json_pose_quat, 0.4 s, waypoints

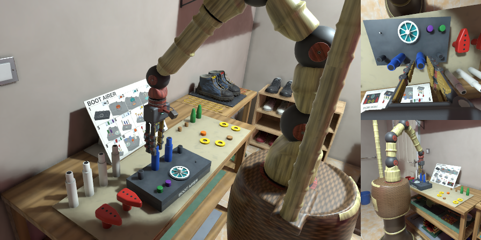R 494 141 167, -1 3 -100, 3 100 3, 36. Camera -84 816 741, 51 -73 -45, -80 -60 6
{"arm": {"position": [0.494, 0.141, 0.167], "rotation": [0.003, -0.014, -1.000, -0.014], "gripper": 0.036}}

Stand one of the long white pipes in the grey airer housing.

{"arm": {"position": [0.504, 0.155, 0.219]}}
